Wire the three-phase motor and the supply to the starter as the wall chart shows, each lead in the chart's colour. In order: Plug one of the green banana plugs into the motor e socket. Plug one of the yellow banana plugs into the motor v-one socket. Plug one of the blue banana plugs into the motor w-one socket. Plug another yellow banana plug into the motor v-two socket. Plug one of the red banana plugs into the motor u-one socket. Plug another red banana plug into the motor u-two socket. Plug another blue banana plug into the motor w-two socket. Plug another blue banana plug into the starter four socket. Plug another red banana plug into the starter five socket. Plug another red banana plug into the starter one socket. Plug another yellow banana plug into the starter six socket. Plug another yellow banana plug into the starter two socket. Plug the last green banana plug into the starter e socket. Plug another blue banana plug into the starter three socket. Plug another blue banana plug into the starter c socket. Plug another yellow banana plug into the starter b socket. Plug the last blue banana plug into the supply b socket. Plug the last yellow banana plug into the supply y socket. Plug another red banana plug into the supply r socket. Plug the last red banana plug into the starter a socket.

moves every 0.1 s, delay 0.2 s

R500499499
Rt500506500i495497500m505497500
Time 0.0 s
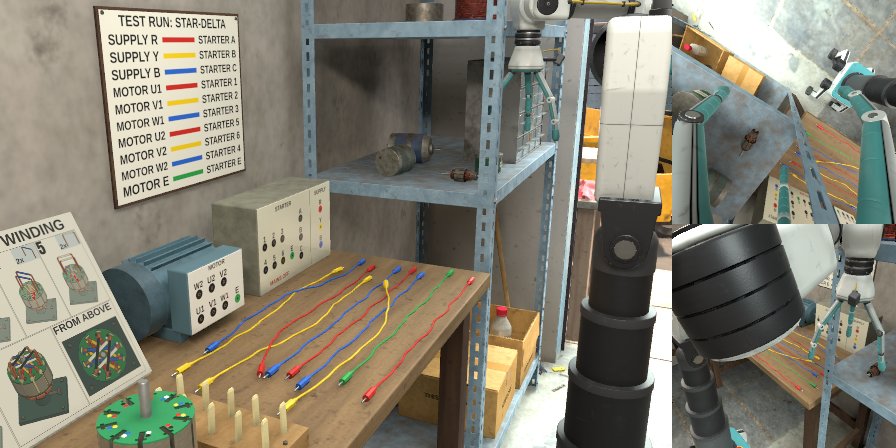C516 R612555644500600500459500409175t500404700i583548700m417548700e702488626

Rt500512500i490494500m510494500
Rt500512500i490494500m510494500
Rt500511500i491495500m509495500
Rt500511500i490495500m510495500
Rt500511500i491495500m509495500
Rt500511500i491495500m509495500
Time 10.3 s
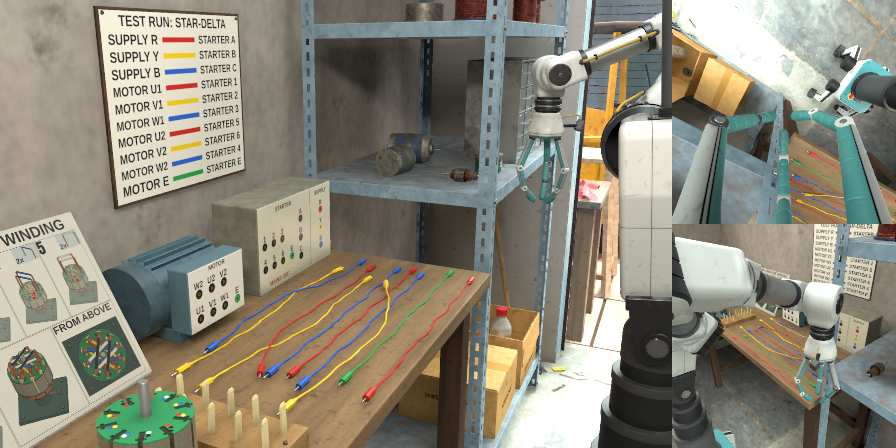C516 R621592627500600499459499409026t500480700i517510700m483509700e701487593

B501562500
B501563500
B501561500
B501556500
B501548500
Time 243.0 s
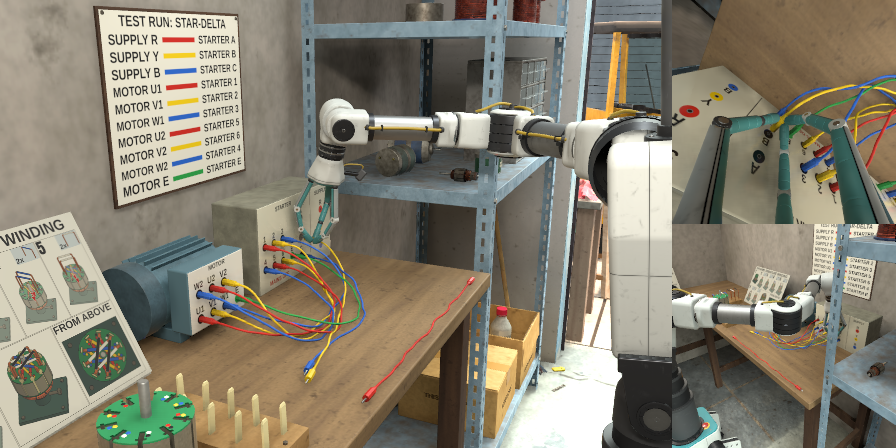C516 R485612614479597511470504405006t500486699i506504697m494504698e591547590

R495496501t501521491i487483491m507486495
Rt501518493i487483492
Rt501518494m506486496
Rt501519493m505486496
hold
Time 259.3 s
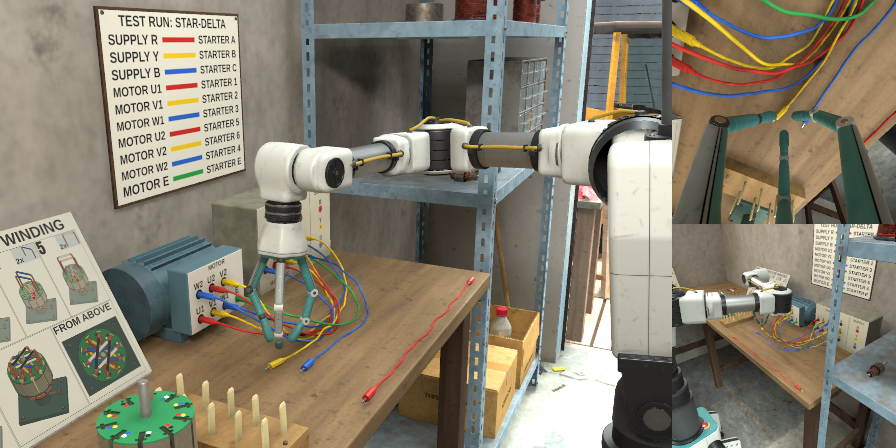C516 R474622502495600492587500451027t500480700i517510699m483510699e549551566

R532499498500486500500e517498515
R530499498500488500500
R525499498500491500500
R516499499
R508499499
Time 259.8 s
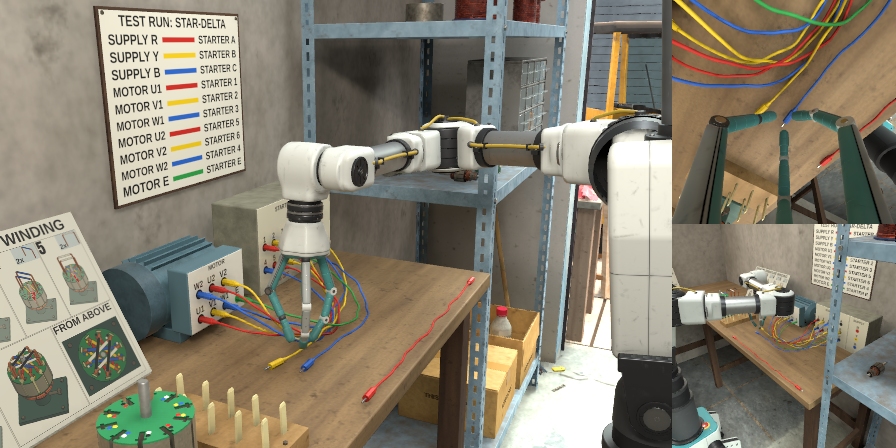C516 R485622502496600491593501464027t500480700i517510699m483510699e555551571

hold
hold
hold
R500508498500498500500t500504500i496498500m504498500
R499517497501496500500
R499524496501496500500t500502500i500499500m500499500
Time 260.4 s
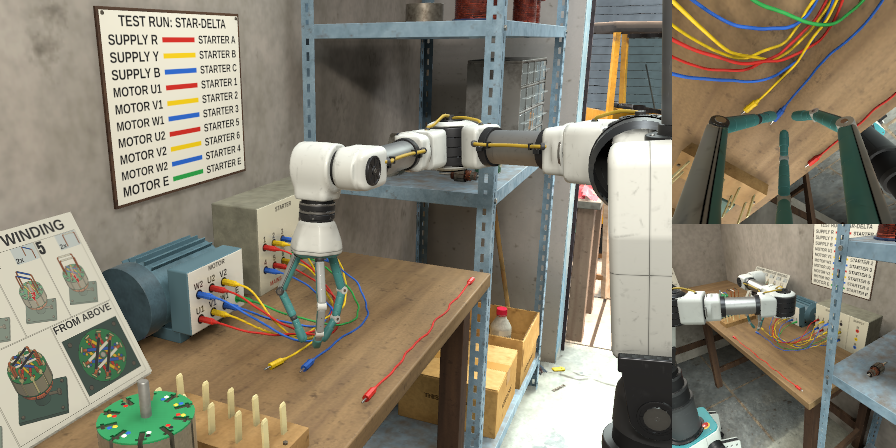C516 R489622502496600491595501468027t500480700i517510699m483510699e557551572

R499525496t500507498i493496498m507496498
R499521497t500501500i499499500m501499500
R500516498
R500509498t500497501
R501505498
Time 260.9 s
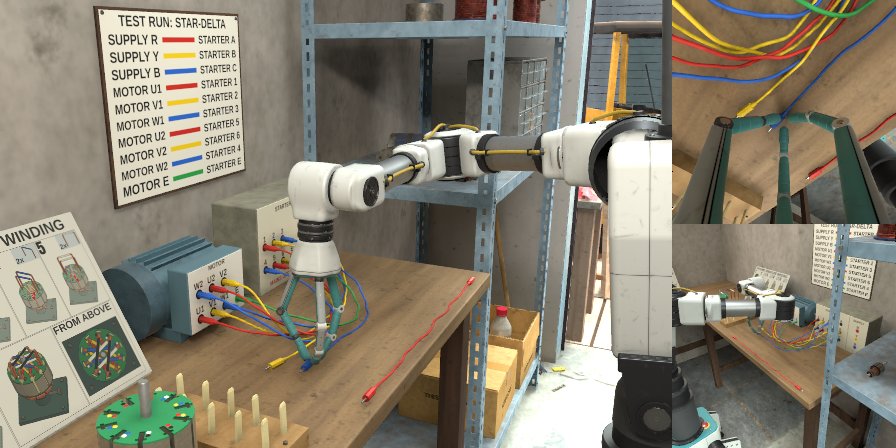C516 R488630501497600492596501472012t500488699i511506698m489506698e556555571

Rt500499500
Ri502501501m504498500
hold
hold
Rt500506498i494497498m506496497
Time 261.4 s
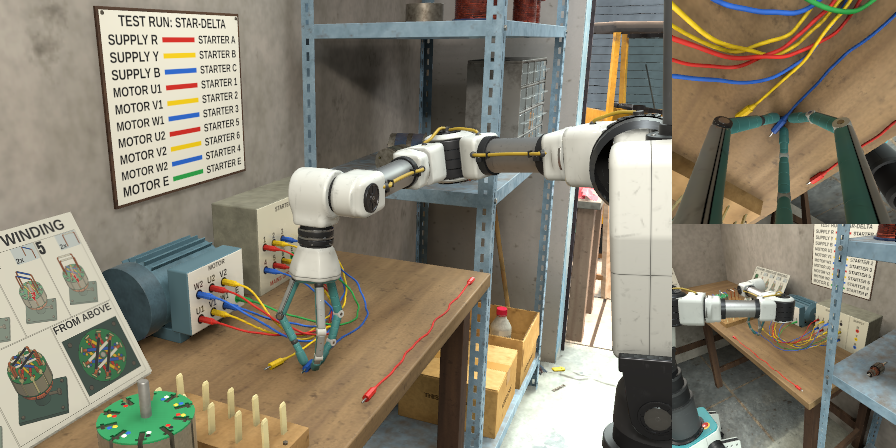C516 R488632501496600492596501471015t500485699i512507698m488507699e556556571

Rt500513496i486492495m514491494
Rt500519493i478487491m520487490
Ri485488493m517486491
Rt500518494
Ri487488494m513486493
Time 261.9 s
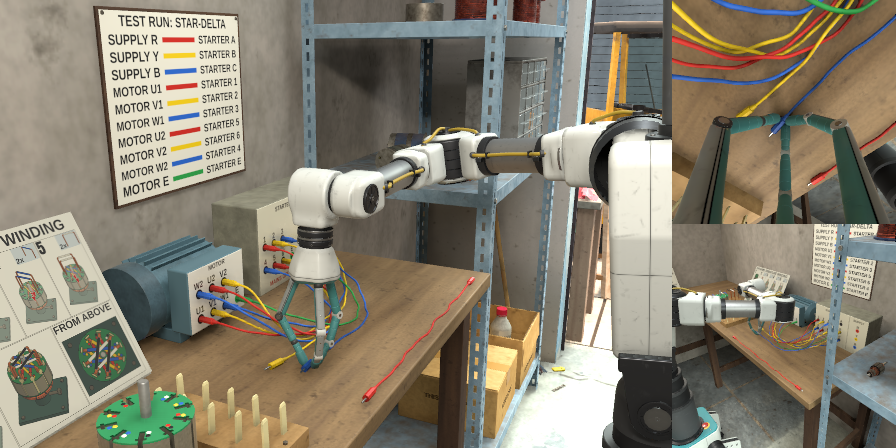C516 R488632501496600492596502471006t500487698i506505696m495506697e556556571

Ri487487494
hold
Rm512485493
R502500498
R502496498i488486493m512484493
R502490500
R503482503
R506476511t500514496i496491497m503489497
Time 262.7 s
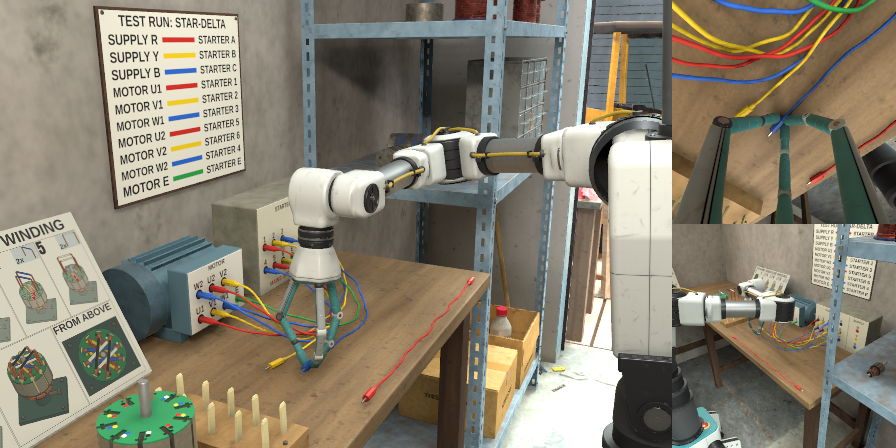C516 R488632501496600492596501472005t500486699i505504697m495504697e556556571

R511473521
R515473533501500501500t500517494m503489497
R520474543i497491497e537484526
R523478551502500501500e543485527
R524481555502500501500e547487526
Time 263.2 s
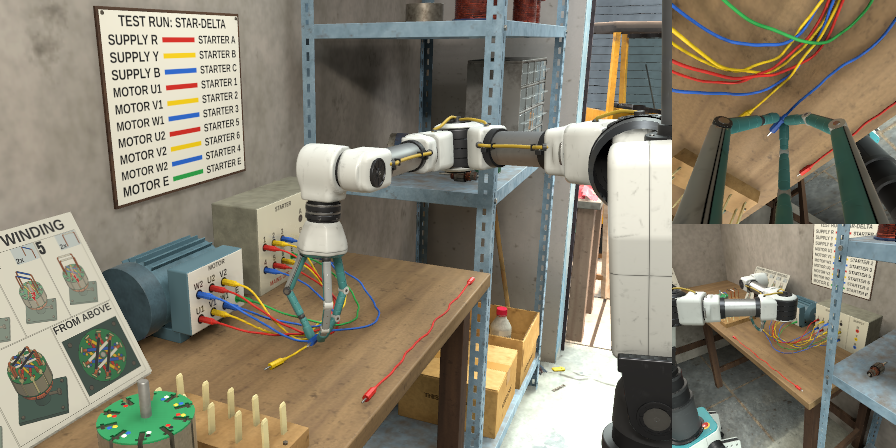C516 R492622509496600492596502472006t500486699i506503697m494504698e561552576

R524484557502500502500m502489497e549491523
R524486558503500502500e551493521
R523489559503500502500e550495518
R522491560503500502500t500518493i498490497e549496515
R521492560503501502500
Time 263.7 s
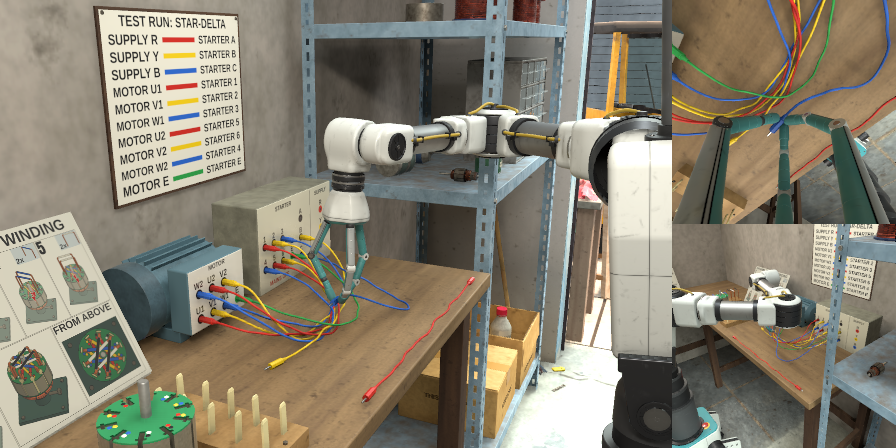C516 R501615534493600495596506472006t500486699i506503697m494504698e581546587

R520493560503504502500
R519494560503509502500t500516495i498490498
R517495559503515502500
R515497557502521502500
R514498555501524502500t500518493
